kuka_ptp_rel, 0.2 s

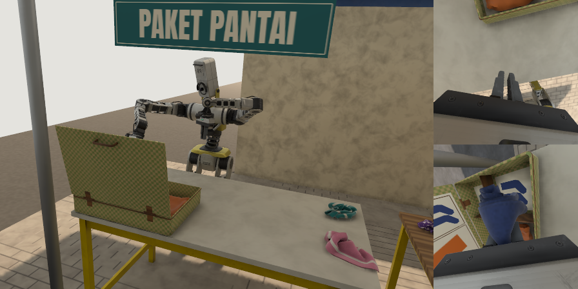R joints 101 40 -113 80 80 -53 135, 625 -248 205, 51 0 -86, -86 -1 -51, 17. L joints 121 35 -102 106 112 -86 44, 410 108 334, 8 -3 -100, -42 -91 -1, 9. Torso joints 454. Base. Camera 2044 746 808, -91 -31 -28, -34 94 6

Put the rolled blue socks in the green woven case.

R: PTP_REL {A1 0.62, A2 0.77, A3 -0.12, A4 1.59, A5 -0.65, A6 -0.20, A7 0.95}
R: GRIP(9.3)
L: PTP_REL {A1 0.51, A2 0.37, A3 0.21, A4 1.09, A5 0.12, A6 -0.01, A7 0.75}
L: GRIP(9.6)
SET_base({forward 35.1, left 0.0, turn_left 0.00})
